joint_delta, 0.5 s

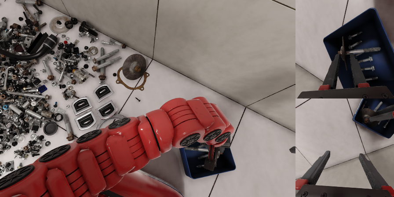R joints 24 7 32 30 72 -39 40, 448 -396 261, 8 -5 -100, 59 81 1, 80. L joints -59 8 14 15 46 -25 55, 427 -227 95, -8 -41 -91, -22 89 -39, 26. Torso joints 114. Camera 319 -5 728, 28 9 -96, 38 -92 2

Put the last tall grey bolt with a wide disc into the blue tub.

L514494506516508488524501
